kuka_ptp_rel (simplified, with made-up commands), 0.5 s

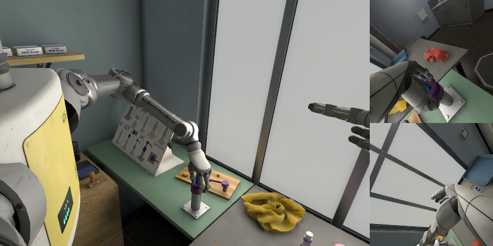R joints 46 32 4 106 -105 79 -88, 607 -79 1451, -3 100 -9, 91 -1 -41, 104, tips 9 -10 133, 25 112 135, 7 113 135, -11 113 131. L joints 34 77 -61 113 97 -36 -44, 505 343 972, 0 0 -100, -31 95 0, 42, tips 14 -22 134, 27 -80 136, 7 -80 135, -11 -47 60. Torso joints 919. Base. Camera 238 -372 1598, 25 88 -41, 97 -26 4

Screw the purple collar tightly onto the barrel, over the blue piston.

R: PTP_REL {A1 -0.02, A2 0.03, A3 0.05, A4 0.09, A5 0.03, A6 0.03, A7 0.06}
L: PTP_REL {A1 1.92, A2 -1.33, A3 0.18, A4 -2.96, A5 6.64, A6 -5.54, A7 -11.72}
L: GRIP(27.1)
L: SET_thumb({thumb_x -1.0, thumb_y 7.1, thumb_z 3.0})
L: SET_index({index_x 0.8, index_y -3.9, index_z 0.9})
L: SET_middle({middle_x 0.2, middle_y -3.8, middle_z 1.9})
